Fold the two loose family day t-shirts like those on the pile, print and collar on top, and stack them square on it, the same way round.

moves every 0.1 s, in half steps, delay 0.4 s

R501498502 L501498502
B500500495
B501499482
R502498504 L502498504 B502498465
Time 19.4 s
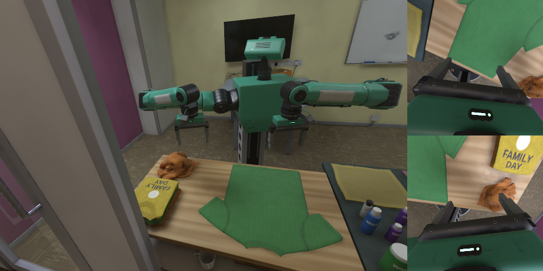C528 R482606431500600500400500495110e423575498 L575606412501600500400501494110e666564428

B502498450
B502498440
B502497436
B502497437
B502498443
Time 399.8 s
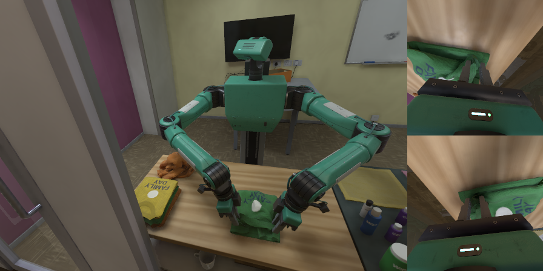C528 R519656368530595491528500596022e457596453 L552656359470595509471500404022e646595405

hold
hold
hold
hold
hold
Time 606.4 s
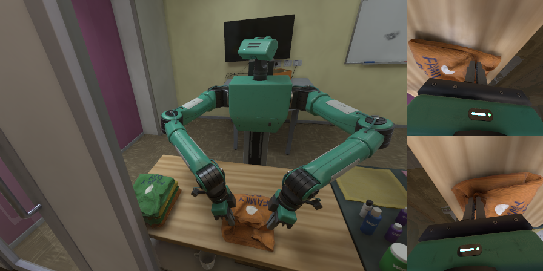C528 R515655365532594493522500598006e459589453 L547655359468595507478500402005e645589402

hold
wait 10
R501478506 L502478508
R502460510 L502458513
R502452514e497472504 L501450517e504472500
R504454518 L502454519
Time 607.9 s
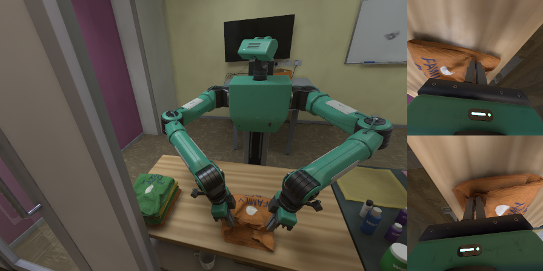C528 R515655365532594493522500598006e459589453 L547655359468595507478500402005e645589402

R504456518501500502500 L503458521
R505458520 L505460520502502499500
R506460522 L506460522
R505460524 L505458524500500500500
R507462528 L505458529
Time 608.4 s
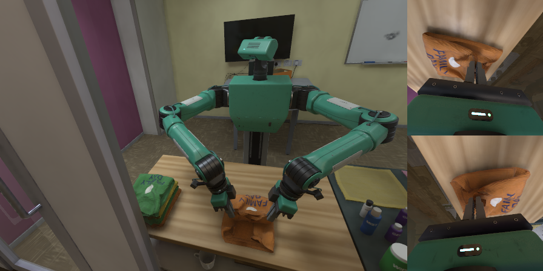C528 R516644368532595493522500597005e456582455 L547644363468595507478499402005e648582402

R507462530 L508462531
R507462534 L509464533
R508464536 L508466536
R509466538 L508466536
R510470540 L510468540
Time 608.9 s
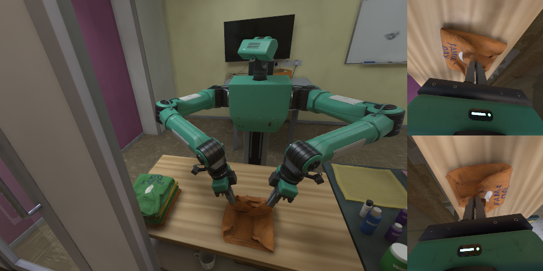C528 R517634375531595493522500597005e452576459 L549634369468595507478500403005e652577403

R512470543 L510472544
R511472548 L511472548e517480508
R513474551500500500500 L513472551
R512474554e482480524 L513474556
R513478556 L513480556
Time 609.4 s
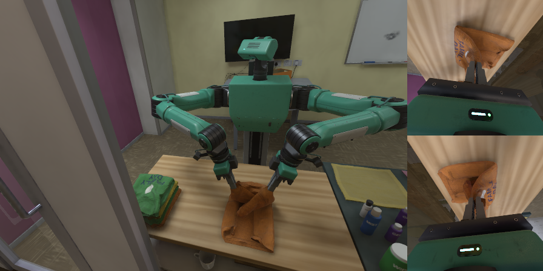C528 R520625385531595493522500597005e447571464 L551625380468595507478500403005e658572405

R515484555 L513484556
R514488553 L514488553
R511490552 L513490551
R513494551 L513492551
R511496548 L511496548e512492506
